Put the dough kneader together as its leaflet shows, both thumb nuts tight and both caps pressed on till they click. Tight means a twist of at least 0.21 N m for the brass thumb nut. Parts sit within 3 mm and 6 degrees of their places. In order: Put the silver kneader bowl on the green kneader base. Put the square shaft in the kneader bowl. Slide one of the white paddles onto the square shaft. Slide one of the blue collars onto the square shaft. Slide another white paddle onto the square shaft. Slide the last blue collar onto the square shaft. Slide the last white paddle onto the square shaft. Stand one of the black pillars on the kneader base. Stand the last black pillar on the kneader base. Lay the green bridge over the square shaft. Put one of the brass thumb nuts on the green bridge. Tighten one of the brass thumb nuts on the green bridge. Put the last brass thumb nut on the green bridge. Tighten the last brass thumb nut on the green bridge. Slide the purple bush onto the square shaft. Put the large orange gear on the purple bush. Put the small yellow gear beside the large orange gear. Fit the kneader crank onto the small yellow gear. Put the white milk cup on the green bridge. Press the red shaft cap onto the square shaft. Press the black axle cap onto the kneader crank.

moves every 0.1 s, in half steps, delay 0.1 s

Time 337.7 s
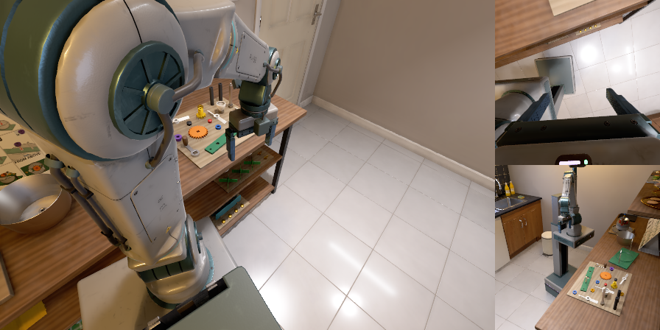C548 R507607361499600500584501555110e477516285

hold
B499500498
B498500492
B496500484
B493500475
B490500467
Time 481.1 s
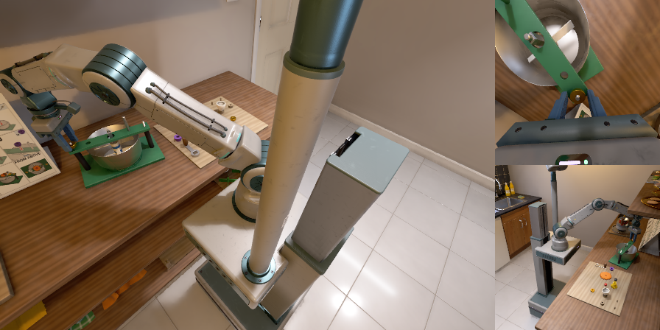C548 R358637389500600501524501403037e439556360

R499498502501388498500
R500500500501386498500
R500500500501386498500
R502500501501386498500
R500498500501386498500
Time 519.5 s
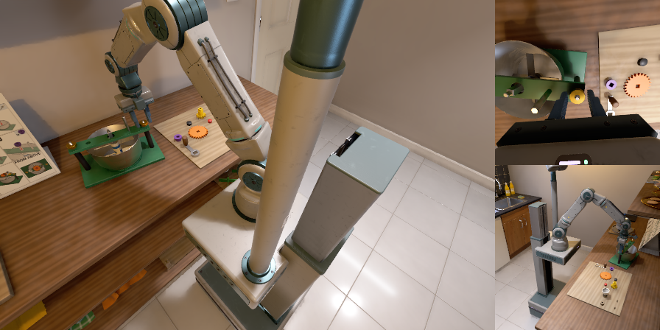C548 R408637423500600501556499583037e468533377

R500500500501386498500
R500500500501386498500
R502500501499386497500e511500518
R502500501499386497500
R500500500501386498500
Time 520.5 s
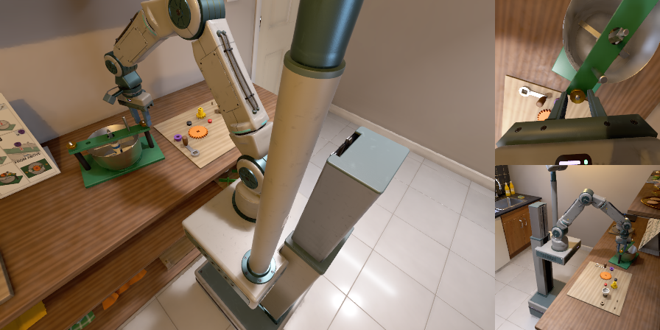C548 R408637423500600501401500516037e476533389

R500500500500444500500
R500502500
R502504501500494500500
hold
R500500500
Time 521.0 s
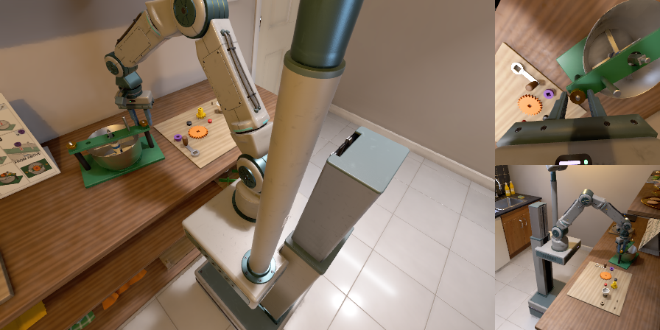C548 R408637423500600502400500490037e477534390

R500500500500502500463
hold
hold
hold
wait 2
R500500500500526500500
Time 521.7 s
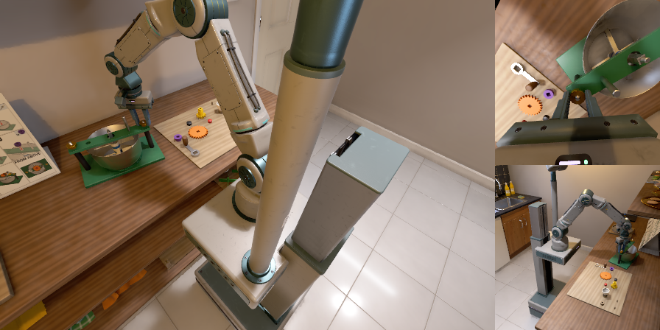C548 R408637423500600502400500491028e477534390

R500500500499558502500
R500500500499586502500
R500500500499604502500
R500500500501612503500
R500500500501614503500
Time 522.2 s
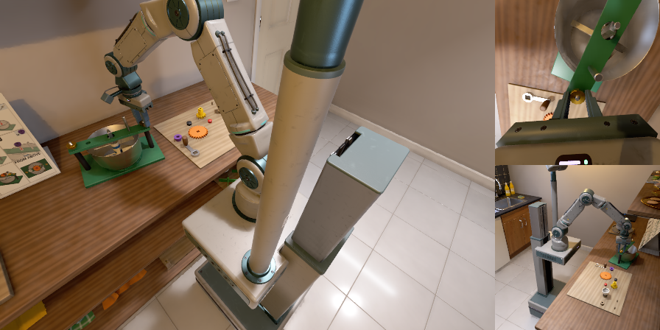C548 R408637423501600501421500561028e474533386

R500500500501614503500
R500500500501614503500
R500500500501614503500
R500500500501616503500
R500500500501616503500
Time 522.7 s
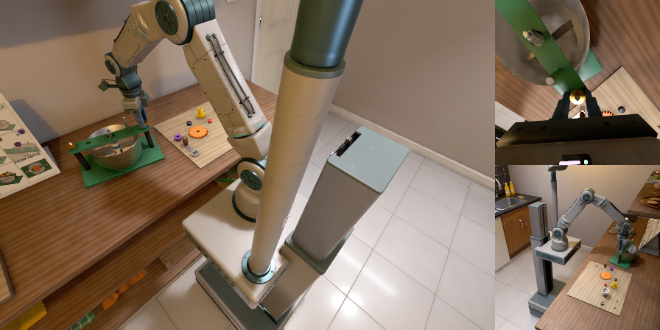C548 R408637423501600501511499599028e470533380

R500500500501614503500e481500469
R500500500501614503500
R500500500501614503500
R502500501501614503500
R502500501501614503500
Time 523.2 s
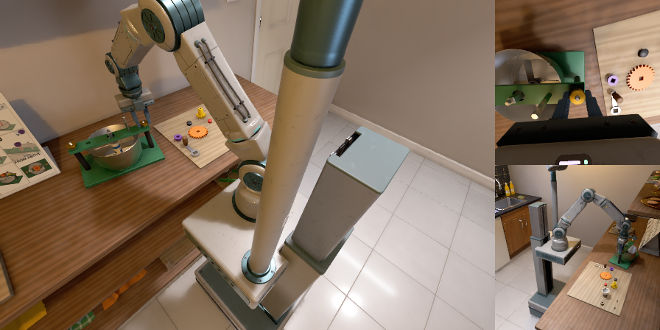C548 R408637423500600501590499543028e465533373

R502500501501616503500
R502500501501616503500
R502500501501614503500
R502500501500614504500
R502500501500616504500
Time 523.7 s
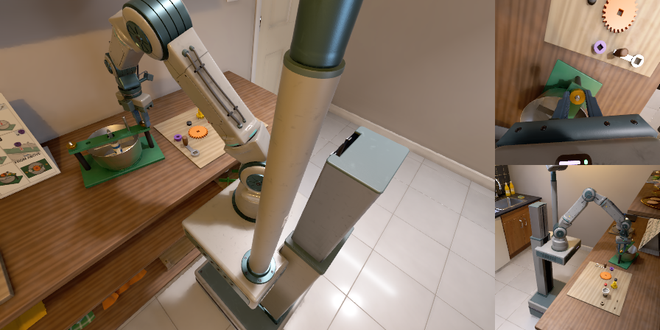C548 R408637423500600501584500445028e460535367

R502498501501616503500
R502498501501614503500
R502498501501614503500e474516466
R502498501501614503500
R502498501502614501500
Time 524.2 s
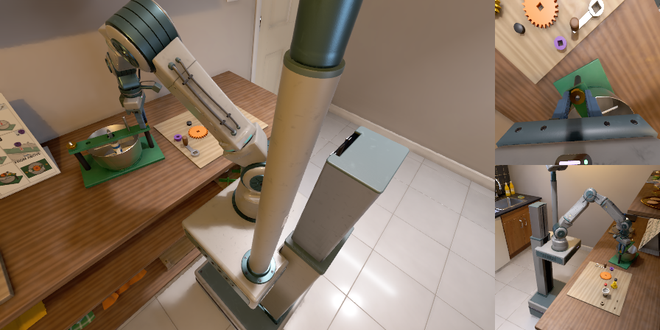C548 R408637423500600501497501400028e454539359

R503498499502614501500
R503498499502612501500
R503498499502598501500
R503500499502576501500e470530466
R503498499502544501500
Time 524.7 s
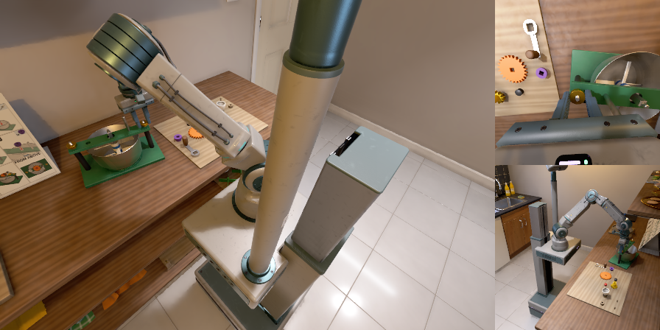C548 R408637423500600501420501440028e448544352

hold
hold
hold
R503498499500498500514
R503498499500498500509
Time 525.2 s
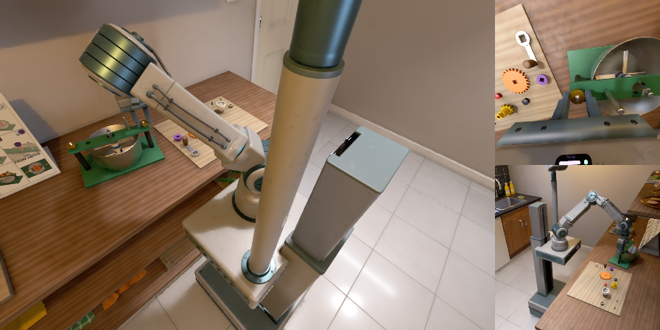C548 R408637423500600502416501446043e447546350

hold
hold
R500502500501486498500
R500500500499460497500
R499500502499430497500
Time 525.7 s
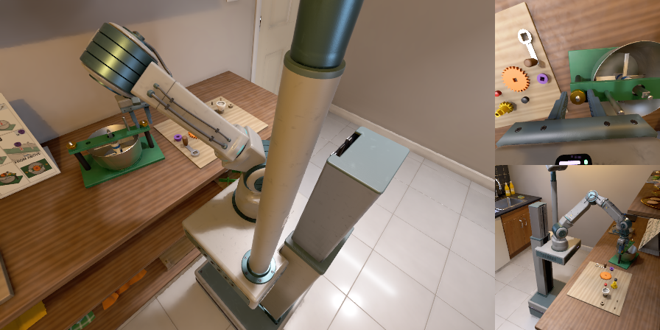C548 R408637423501600502423502436037e447545351

R499500502498404499500
R502500501500392500500
R502498501501388498500e525478523
R501498498501386498500
R498500499499384497500
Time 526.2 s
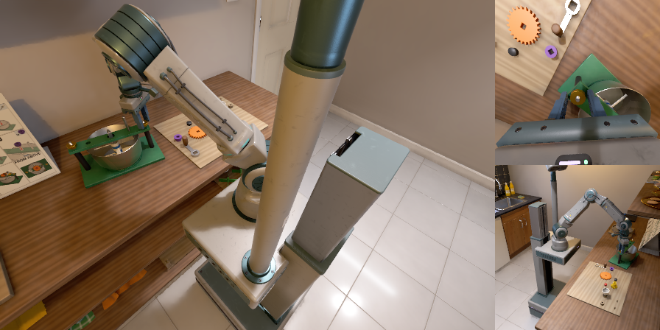C548 R408637423500600502506502400037e454539357

R500500500499386497500
R499500502499386497500
R500500500499386497500
R502500501499386497500
R502498501500388500500
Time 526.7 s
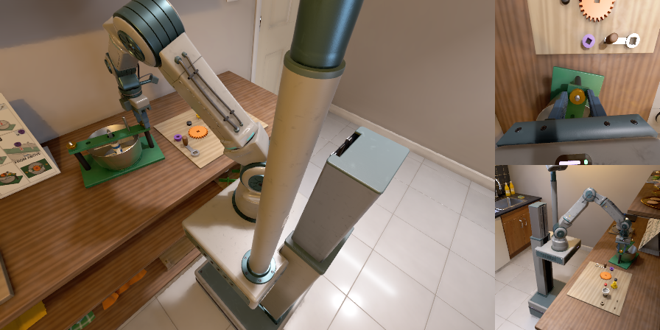C548 R408637423500600502588500453037e460536365

R500498500500388500500
R500500500499386497500
R500500500499386497500
R500500500501386498500e513496519
R500500500501386498500
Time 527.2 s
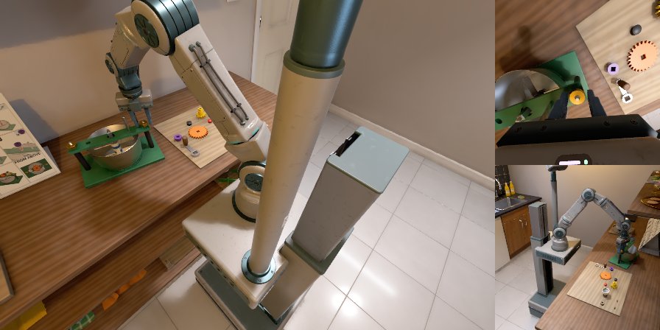C548 R408637423500600501587500549037e465533372

R500500500501386498500
R500500500499386497500
R502498501499386497500
R500498500501386498500
R500500500501386498500
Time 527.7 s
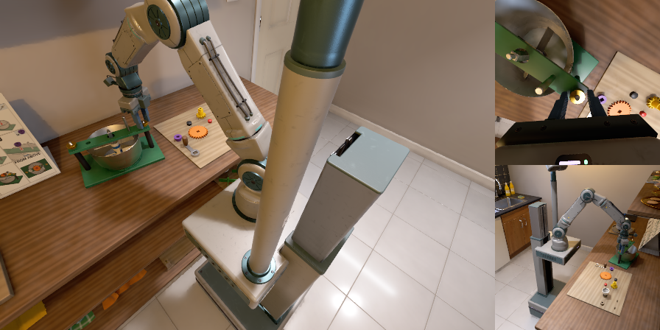C548 R408637423500600501504499600037e469533378

R501500498501386498500
R500500500499386497500
R500500500499386497500
R500500500501388498500
R500500500501388498500
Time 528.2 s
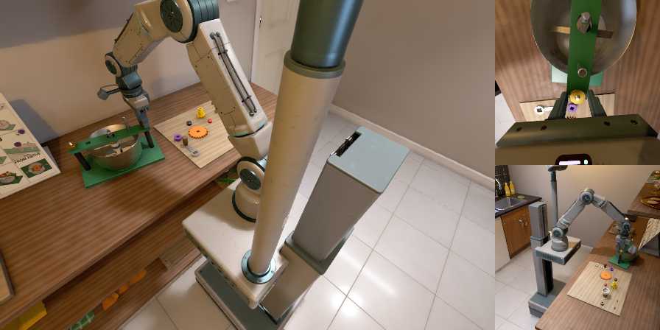C548 R408637423500600501417500556037e473533385

R500500500501396498500
R500500500501412498500
R500500500500440500500
R500500500500472500500
hold
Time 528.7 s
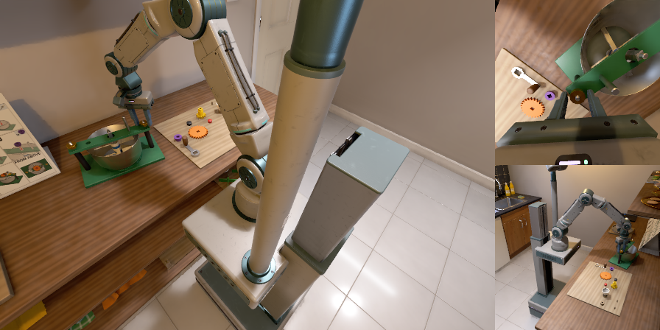C548 R408637423500600502400500494037e476533389

hold
R500500500500502500463
hold
hold
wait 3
R500500500500526500500
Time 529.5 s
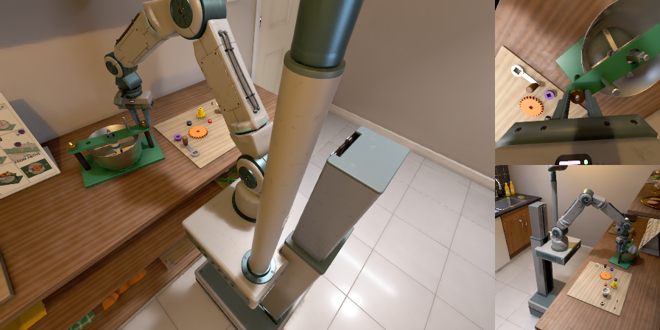C548 R408637423500600502400500495028e476533389

R500500500499556502500e489496482
R500500500499586502500
R500500500499604502500
R500500500501612503500
R500500500501614503500
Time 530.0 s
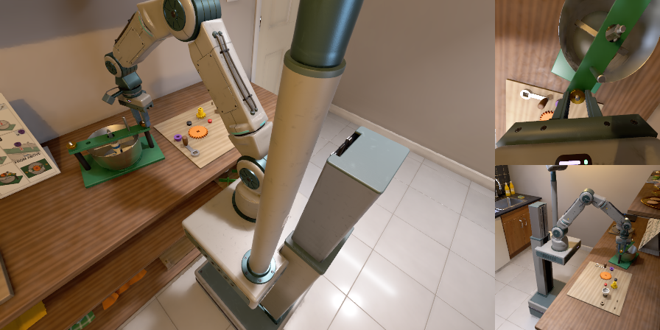C548 R408637423501600501417500556028e472533384

R500500500501616503500
R500500500501616503500
R500500500501614503500
R500498500501614503500
R500498500501614503500
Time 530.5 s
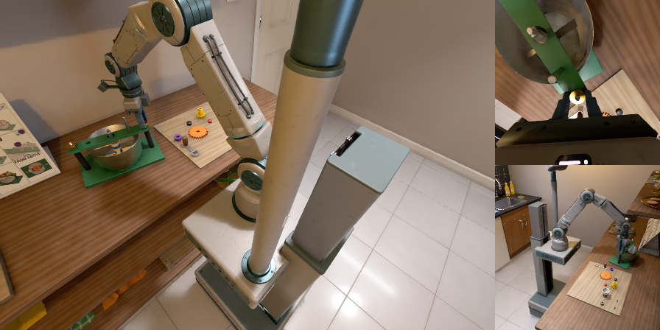C548 R408637423501600501504499600028e468533378

R500498500501614503500
R500498500501616503500
R500498500501616503500
R500498500501614503500e479504468
R502498501501614503500
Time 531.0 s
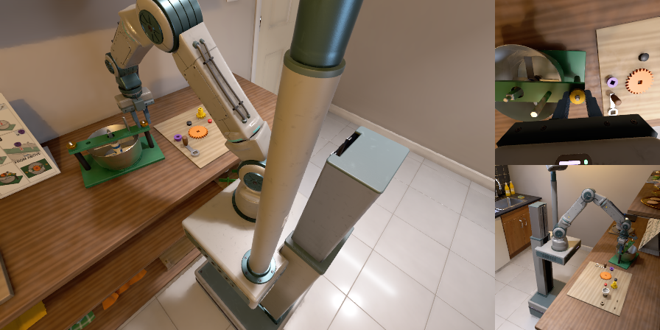C548 R408637423500600501588499548028e464534371

R502498501501614503500
R502498501501614503500
R502498501501616503500
R502498501501616503500
R502498501501614503500
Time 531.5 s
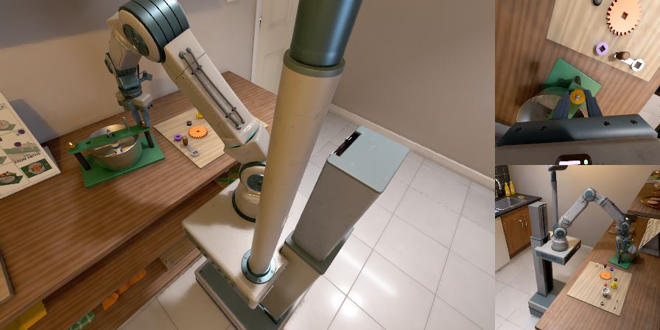C548 R408637423501600501587500451028e458536364

R502498501503614504500
R502498501503614504500
R502498501503616504500
R502498501501616503500e472522465
R503498499502614501500
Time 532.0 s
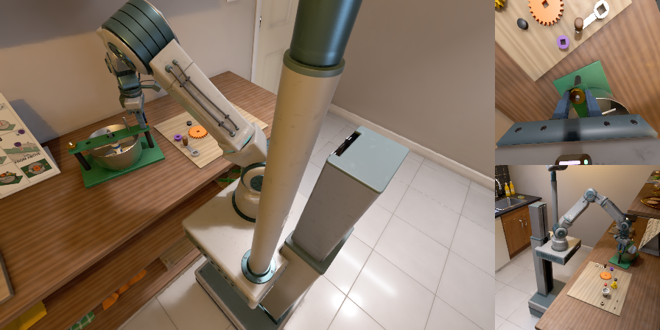C548 R408637423500600501503501400028e453540357

R503498499502614501500
R503498499502612501500
R503498499502596501500
R503498499502576501500e477524474
R503498499502544501500
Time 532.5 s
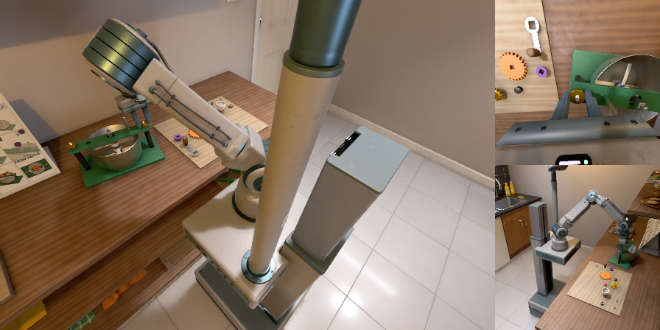C548 R408637423500600501422501438028e446546350

R503498499500516500500
hold
hold
R503498499500498500514
R503498499500498500509
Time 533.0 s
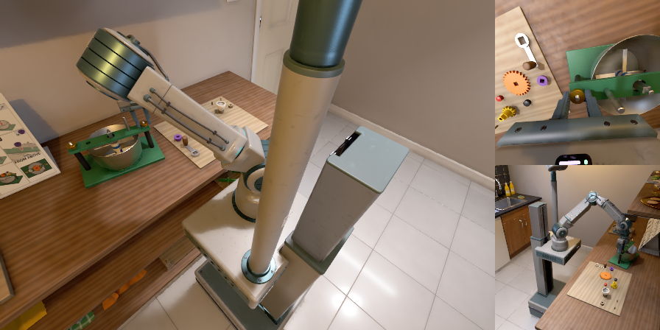C548 R408637423500600502414501449036e446547349

hold
hold
R500502500500496500500
R500500500500474500500
R500500500499446497500
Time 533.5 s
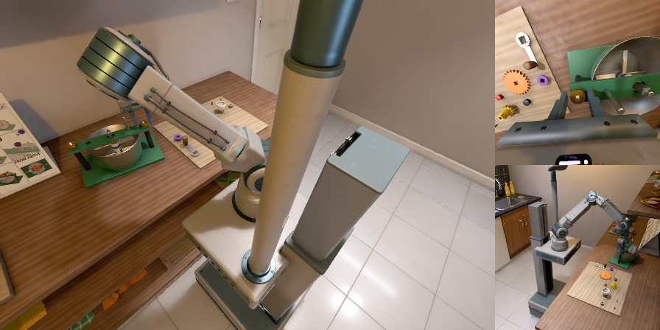C548 R408637423500600502418501443037e446546349

R499500502499416497500
R500500500499396497500
R500498500501388498500e524476524
R500498500501386498500
R500500500499386497500
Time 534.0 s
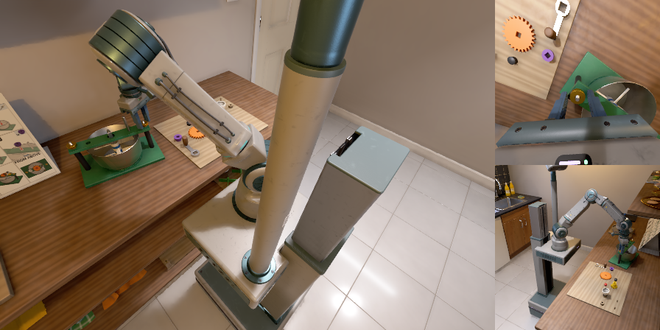C548 R408637423500600502492502400037e452541355

R502500501499386497500
R502500501498386499500
R500500500498386499500
R500500500499386497500
R500498500501386498500
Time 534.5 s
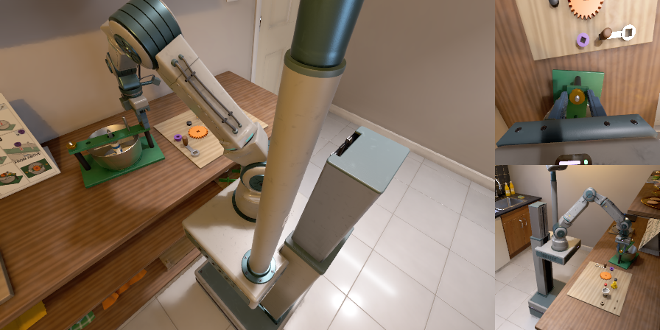C548 R408638423500600501581501441037e458536364

R500498500501388498500e519492522
R500500500499388497500
R498500499499386497500
R500498500499386497500
R502498501501386498500
